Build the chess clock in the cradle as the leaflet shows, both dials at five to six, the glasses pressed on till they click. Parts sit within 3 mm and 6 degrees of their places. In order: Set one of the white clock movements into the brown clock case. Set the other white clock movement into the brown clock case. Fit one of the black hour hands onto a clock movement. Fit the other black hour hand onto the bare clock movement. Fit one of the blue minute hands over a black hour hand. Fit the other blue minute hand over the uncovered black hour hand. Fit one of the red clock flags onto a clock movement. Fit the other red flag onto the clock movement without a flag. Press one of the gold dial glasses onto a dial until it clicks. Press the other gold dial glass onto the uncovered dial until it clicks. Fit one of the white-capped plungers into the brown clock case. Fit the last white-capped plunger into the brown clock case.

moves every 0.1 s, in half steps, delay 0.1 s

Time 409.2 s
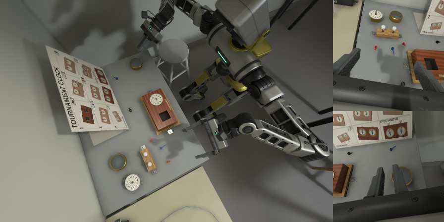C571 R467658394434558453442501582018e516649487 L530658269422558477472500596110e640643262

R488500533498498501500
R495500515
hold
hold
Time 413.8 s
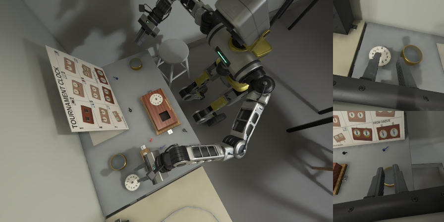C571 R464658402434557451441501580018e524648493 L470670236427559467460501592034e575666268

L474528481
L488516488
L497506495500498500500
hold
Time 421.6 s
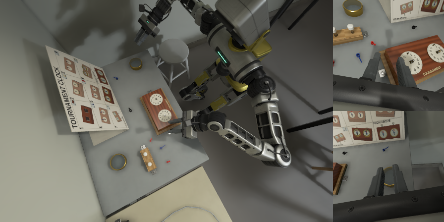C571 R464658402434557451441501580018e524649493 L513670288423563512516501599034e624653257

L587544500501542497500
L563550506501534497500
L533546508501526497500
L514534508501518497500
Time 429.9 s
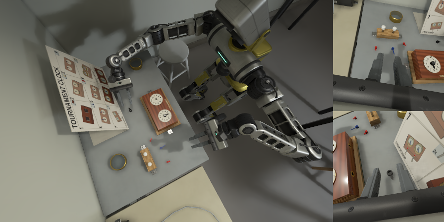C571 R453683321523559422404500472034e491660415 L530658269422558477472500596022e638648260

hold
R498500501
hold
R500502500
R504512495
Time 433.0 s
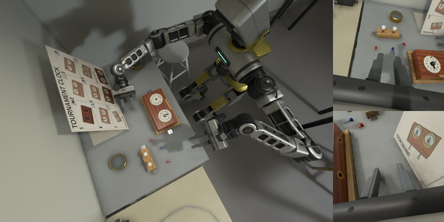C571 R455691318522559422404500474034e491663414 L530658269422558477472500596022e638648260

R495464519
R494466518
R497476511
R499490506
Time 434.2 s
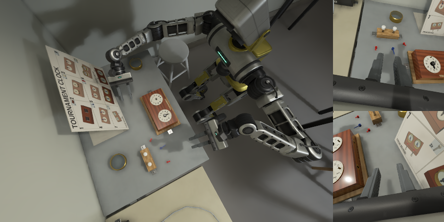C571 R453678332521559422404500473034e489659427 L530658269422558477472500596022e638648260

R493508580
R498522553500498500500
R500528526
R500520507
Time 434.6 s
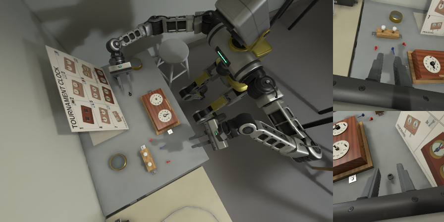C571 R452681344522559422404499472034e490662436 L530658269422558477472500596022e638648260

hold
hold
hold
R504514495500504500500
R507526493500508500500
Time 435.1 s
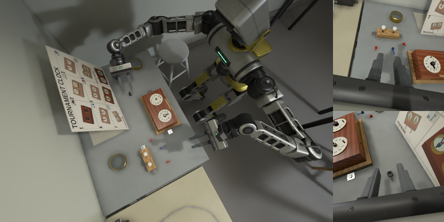C571 R452683344522559422404499472034e490663438 L530658269422558477472500596022e638648260

R506534491501508497500
R505530490499508498500
R504526488500506500500
R502518492
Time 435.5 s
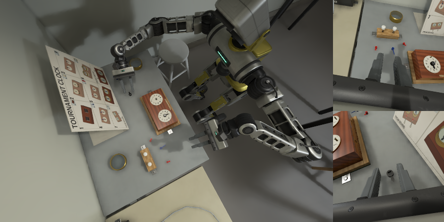C571 R453689343519558421403500477034e491666439 L530658269422558477472500596022e638648260

R501514494
R501510494
R501506497
R501504497
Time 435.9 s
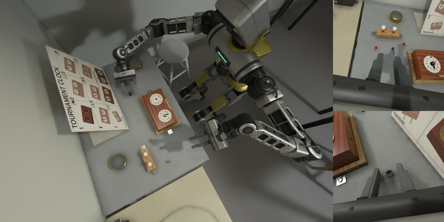C571 R453692341517559421402500479034e491668438 L530658269422558477472500596022e638648260

hold
R500500500
R498500501500500500474
hold
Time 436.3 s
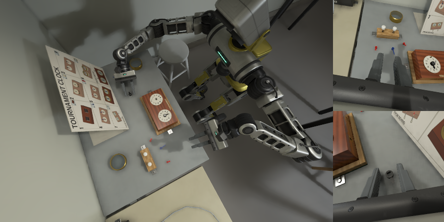C571 R453693341517559421402500478034e491668438 L530658269422558477472500596022e638648260

hold
hold
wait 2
R500482500502504499504
R500462500508510498500
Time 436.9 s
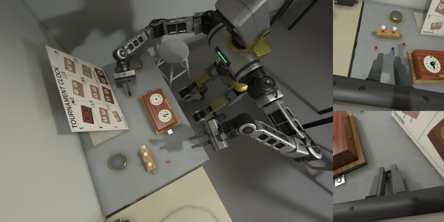C571 R453693341517559421402500478014e491668438 L530658269422558477472500596022e638648260

R503444501517524497500
R506436499523538495500
R516436495524548497500
R525442491524554497500
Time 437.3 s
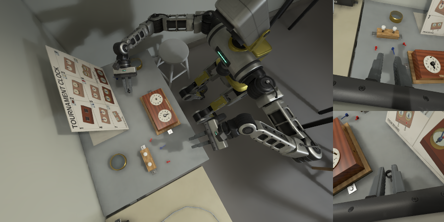C571 R454680341502569427400504501014e490656441 L530658269422558477472500596022e638648260

R537452487520558497500
R544462484514560501500
R551476483511560503500
R555484483508562505500
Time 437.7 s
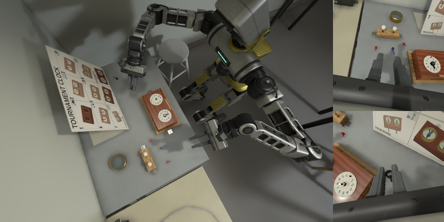C571 R463670338474577442410501543014e489643438 L530658269422558477472500596022e638648260

R557492481501562509500
R557496481496560512500
R558500480492560514500
R562500478489558516500
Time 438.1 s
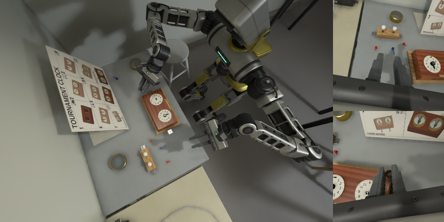C571 R475669334446574461437495578014e490636423 L530658269422558477472500596022e638648260

R560506479485550518500
R553512484485542518500
R538518489488532515500e525488430
R524520493490522511500e521482454
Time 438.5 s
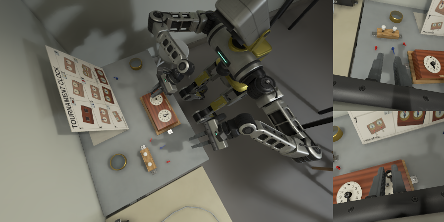C571 R487670330427563475466497594014e494635408 L530658269422558477472500596022e638648260

R510512496493512504500e512486478
hold
hold
hold
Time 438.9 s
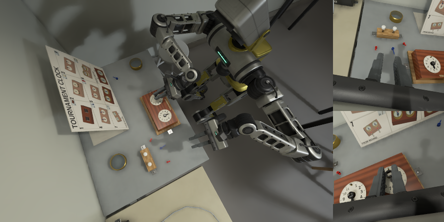C571 R490672329421559480476501597014e497632402 L530658269422558477472500596022e638648260

R500510500
R501520502502498499500
R500522500
R498516501
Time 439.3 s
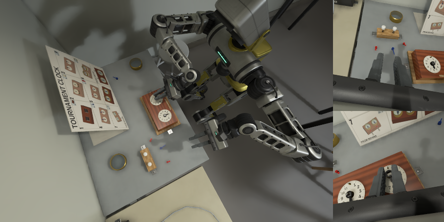C571 R490675329422559480475500597014e496634402 L530658269422558477472500596022e638648260

R500512500
R500510500
R501508502
R501506502
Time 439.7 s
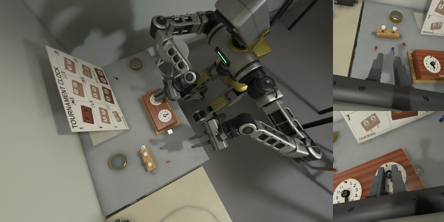C571 R490678329422559480475500597014e496635402 L530658269422558477472500596022e638648260

R501506502
R501510502
R500512500
R499512498
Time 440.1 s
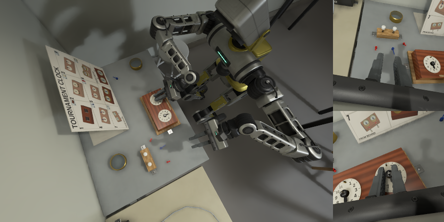C571 R490679329422559480475500597014e496636401 L530658269422558477472500596022e638648260

hold
hold
hold
R500502500500500500510
R500502500500500500508
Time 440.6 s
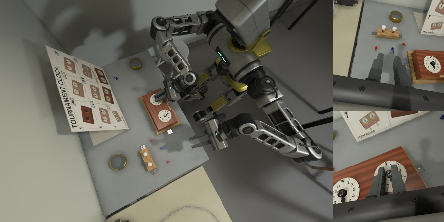C571 R490679329422559480475500597017e496636401 L530658269422558477472500596022e638648260

hold
hold
R500490500
R500472500
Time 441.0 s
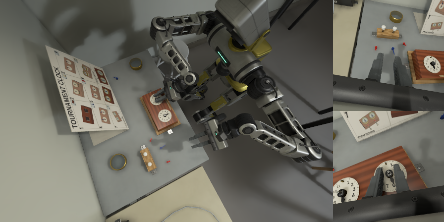C571 R490680329422559480475500597022e496636401 L530658269422558477472500596022e638648260

R485458509500502500500
R463456528500508500500
R438464545500512500512
R419478559500516500500
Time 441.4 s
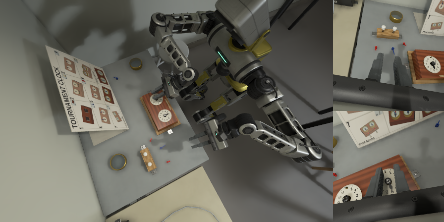C571 R484671333421559483479500598022e494632408 L530658269422558477472500596022e638648260

R410490567500518500500
R408494571501520502500
R408498571501520502500
R407504569500520500500e493502558
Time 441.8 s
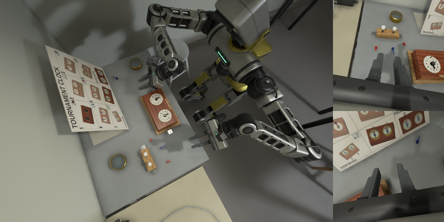C571 R465669348419559494493500600034e491633422 L530658269422558477472500596022e638648260

R407514569500520500500
R410522567500520500500
R419534559500518500500
R434544545500514500500
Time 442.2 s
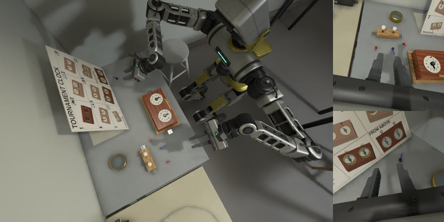C571 R447671361420559505506500600034e490634430 L530658269422558477472500596022e638648260

R455546530501510502500
R473542517501508502500
R487530506
R497514502
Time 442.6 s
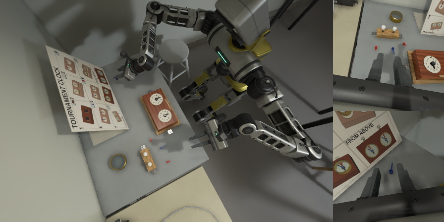C571 R435682368420559513515499599034e489641432 L530658269422558477472500596022e638648260

hold
hold
hold
R492512498499502498500
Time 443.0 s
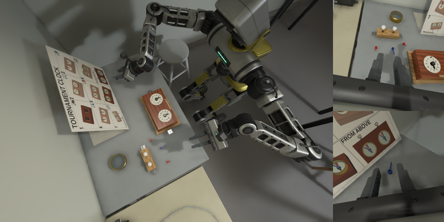C571 R435683369420559513515499599034e489641433 L530658269422558477472500596022e638648260

R485524498
R483532499500504500500
R483530503
R487524501
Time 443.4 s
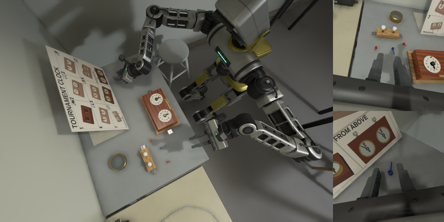C571 R432689369421559514518499598034e489644431 L530658269422558477472500596022e638648260

R491518501498500501500
R496514500
R496510500
R496504500
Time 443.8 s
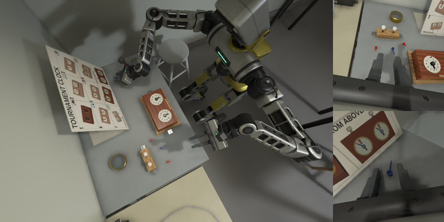C571 R430692369420559514518500598034e489646430 L530658269422558477472500596022e638648260

R497502499
R500502500
hold
R500500500500500500473
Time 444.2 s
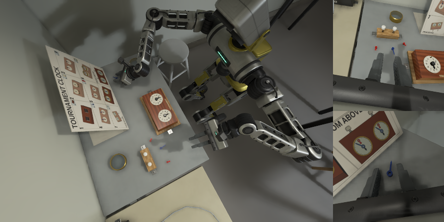C571 R430692369420559514518500598034e489646430 L530658269422558477472500596022e638648260

hold
hold
R500500500
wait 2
R500482500500498500500
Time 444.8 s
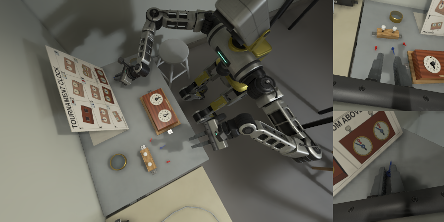C571 R430692369420559514518500598011e489646430 L530658269422558477472500596022e638648260

R502460496500492500500e502474511
R510436486500482500500e505460523
R523424476499474498500
R542422458499464498500
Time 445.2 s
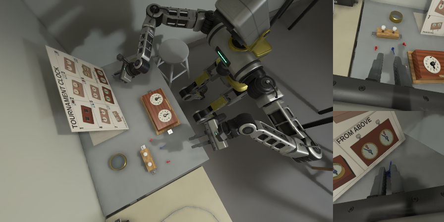C571 R431682367419559506508500600011e489639434 L530658269422558477472500596022e638648260

R563430438500458500500
R576446425500454500500
R584464420500450500500
R590478417500448500500e503484493
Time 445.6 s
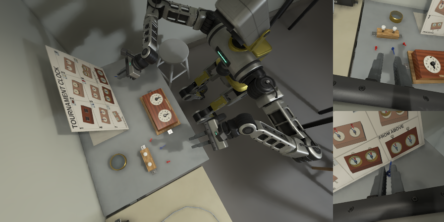C571 R446668353422559480476501597011e490634436 L530658269422558477472500596022e638648260

R591486416500448500500e502486485
R592492417500450500500e500494481
R593498419499450498500e500500477
R595502418499448498500e499502472
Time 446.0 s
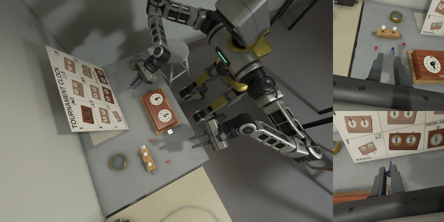C571 R466666335435559452441500581011e491632432 L530658269422558477472500596022e638649260

R595504418500450500500e500502465
R595504418498452501500e500504458
R593506422498454501500e502504454
R585510431500462500500
